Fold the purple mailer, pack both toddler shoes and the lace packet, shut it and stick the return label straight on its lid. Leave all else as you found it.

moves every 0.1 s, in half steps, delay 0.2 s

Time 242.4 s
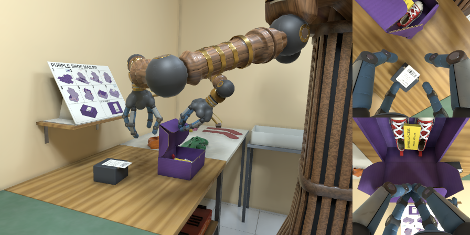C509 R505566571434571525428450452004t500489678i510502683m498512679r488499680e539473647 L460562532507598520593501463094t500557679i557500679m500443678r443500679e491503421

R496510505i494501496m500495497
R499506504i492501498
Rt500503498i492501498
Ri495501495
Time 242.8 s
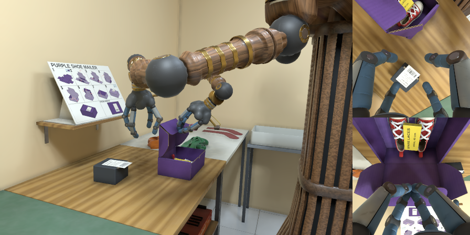C509 R503568572434571525428450452004t500489678i510502682m498512679r488499680e539474647 L460562532507598520593501463094t500557679i557500679m500443678r443500679e491503421

Rt500503498m500495497r506499497
Ri494501496
Ri493501498
Rt500495500i500501499m500503500r499499499 L506498502
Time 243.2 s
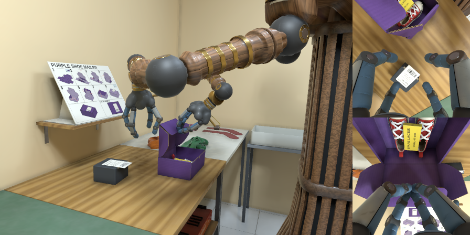C509 R503568572434571525428450452004t500489678i510502680m498512679r488499680e539474647 L460562532507598520593501463094t500557679i557500679m500443678r443500679e491503421

Rt500498500i500501499m500500499r501499499
Rt500498500m501500500
Rt500497500m501500500r501499500
Rt500498500
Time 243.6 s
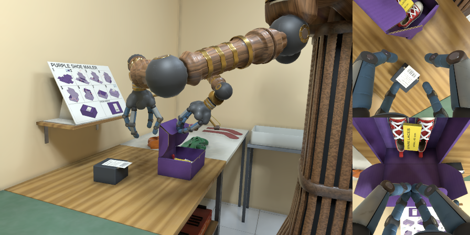C509 R503568572434571525428450452010t500485678i511503680m498515679r488499680e539474647 L460562533507598520593501463094t500557679i557500679m500443678r443500679e491503421

Rt500498500m500499499
Rt500499500r497499499
Rm501499500r497499500
R504494499t500500501i499501499
R511482498498502495500r496500501
R516470495497502490500t500497501m501499500
R516462495495500490500m501498499r498500500e510466514
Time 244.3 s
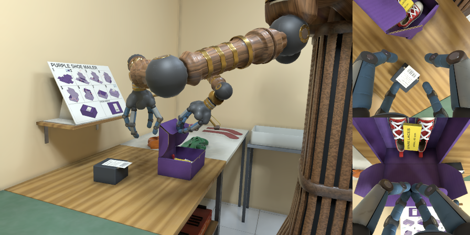C509 R504568572434571525428450452011t500484678i511503680m498514679r487499679e539473647 L460562533507598520593501463094t500557679i557500679m500443678r443500679e491503421

R511458498494500487500r498500500e514456520 Le498498506
R504454501494500481500r499500500
R496450505491500476500m502498500r499500500
R489448507489500475500
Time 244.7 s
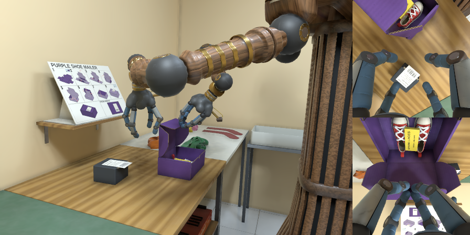C509 R507560570440577523424455454014t500481679i511503680m498514679r484499679e541467650 L460562533507598520593501463094t500557679i557500679m500443678r443500679e491502421

R490446505489500475500t500503498i496501497m502498497r504500498e533448533
R497442501489500475500t500514492i480501486m501482486r519501488e530450525
R508448509487502476500t500513492i481501486m501483486e539466534
R518468534484506484500t500492500i506502497m502505497r496501498
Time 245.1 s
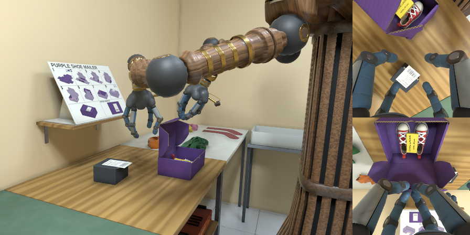C509 R505549571456588517416467457013t500481679i511503680m498514679r484499678e548455657 L460562533507598520593501463094t500557679i557500679m500443678r443500679e491503421

R521484556480510491500t500467504i534502504m502532503r467501504
R525490563479514493500t500462504i548502504m502547504r459501504
R525490563480514491500t500473502i540500503m501542504r460500504e590514565
R524490561480512491500t500483500i528499500m500524501r476500501e593512557 L502498501
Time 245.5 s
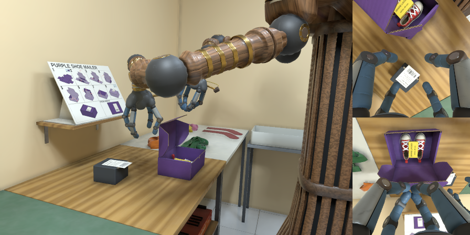C509 R509542577468594508411473464022t500477677i515503676m498518675r483499675e561452668 L460562532507598520593501463094t500557679i557500679m500443678r443500679e491503421

R522492560480512491500i512498499m500509500e596518554
R518494559480514491500m500502500e592522546
R512496557482516492500r499500500
R503502554486518493500i500499500m501499500
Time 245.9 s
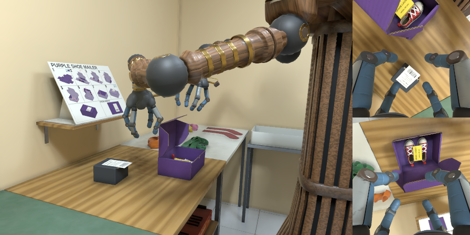C509 R514540590475597496406475477093t500445679i557502679m499558679r444500679e582455682 L460562533507598520593501463094t500557679i557500679m500443678r443500679e491502421

R494506549491520495500
R486510542493522496500i499499500
R480514540493524496500
R478516539494524494500i499499500m500499500e504512501
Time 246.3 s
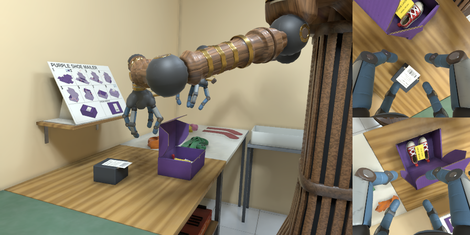C509 R514540602479597488403478493095t500443679i558501679m500558679r443500679e597459689 L460562533506598519593501463094t500557679i557500679m500443678r443500679e491503421

R478516539496522494500
R478514541495522496500
R478516539493524496500
R479516537495524496500
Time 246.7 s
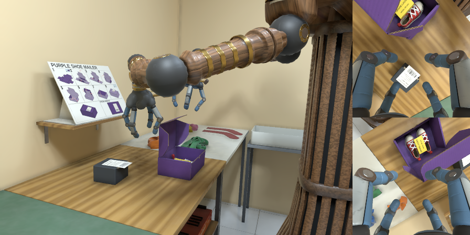C509 R509544611481597486402483512094t500443679i557500679m500557679r443500679e600463690 L460562533507598519593501463094t500557679i557500679m500443678r443500679e491503421

R481520531495522496500
R481526523495518496500
R482532515499514497500e488518498 L506500502
R484538505500506500500e479520493 L513506511503500503500
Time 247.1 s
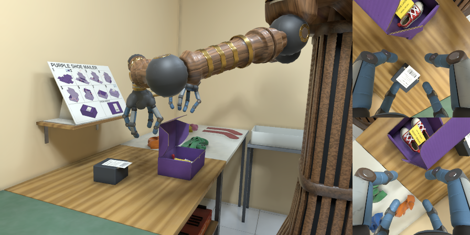C509 R503549621483597484406489532094t500443679i557500679m500557679r443500679e601469690 L460562533507598519593501463094t500557679i557500679m500443678r443500679e491503421

R486540497e481528494 L521510520504500508500
R490542492e481524494 L524512523503500510500
R491544489 L524514523504500508500
R489540490 L522512522504500508500
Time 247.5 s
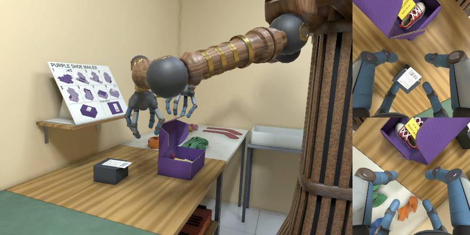C509 R499558622483597484407490536094t500443679i557500679m500557679r443500679e597473689 L463564536503598521593505463094t500557679i557500679m500443678r443500679e491505422

R492536491 L521510520
R498518495 L511502510501500503500
hold
R503496499
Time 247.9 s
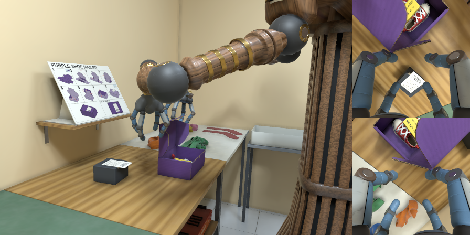C509 R497567620483597484407490536094t500443679i557500679m500557679r443500679e594478688 L467566541499597523593510464094t500557679i557500679m500443678r443500679e491507424

hold
L503500499
hold
R503498499 L501500498
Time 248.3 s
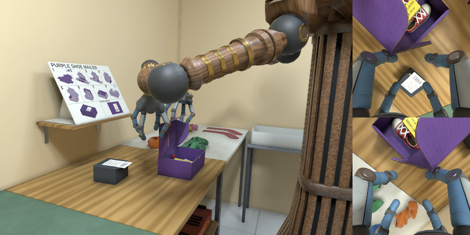C509 R497567620483597484407489536094t500443679i557500679m500557679r443500679e595478688 L467566541498597523593510464094t500557679i557500679m500443678r443500679e492507423

R503498497 L501500496
hold
hold
hold
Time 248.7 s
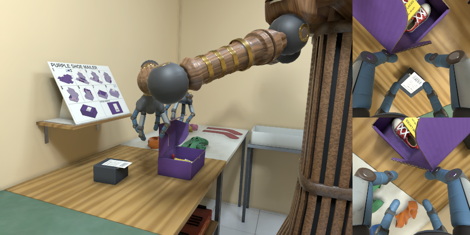C509 R497567619483597484407489536094t500443679i557500679m500557679r443500679e595478688 L467566541498597523593510464094t500557679i557500679m500443678r443500679e492508423

R492498480499500497500 L506500519499500497500
R485498463498502495500 L512500538498500495500
R488500460e457500483 L518500540
R495500465 L521498532
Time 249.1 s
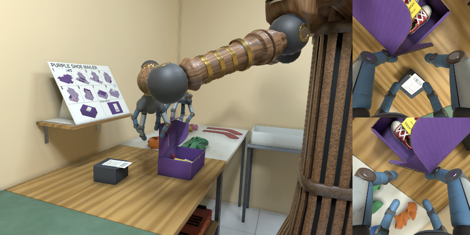C509 R496566616484597484407491536094t500443679i557500679m500557679r443500679e593479687 L468566544500597522593508464094t500557679i557500679m500443678r443500679e491508425

R500496470 L520496522
R500496477500500500500 L516496516
R498498480 L514498515e494498519
R496498480 L511500517e492496516
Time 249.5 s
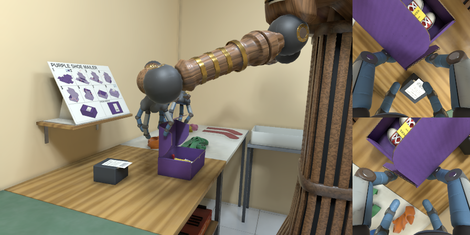C509 R494567609485598484407492537094t500443679i557500679m500557679r443500679e586479684 L471566550501598522593507464094t500557679i557500679m500443678r443500679e488508432

hold
L504498501
hold
R503498499 Li500501500
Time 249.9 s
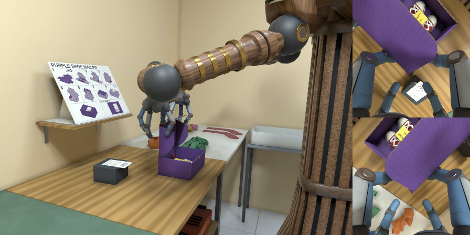C509 R494567606485598484407492536094t500443679i557500679m500557679r443500679e583479683 L473567553501598522593507464094t500557679i557499679m500443678r443500679e487508435

R505500498 L504500499
R517502493503500510500 L517502493504500508500
R532504488507500517500 L532504488507500517500
R539504484508500520500 L539504486507500522500
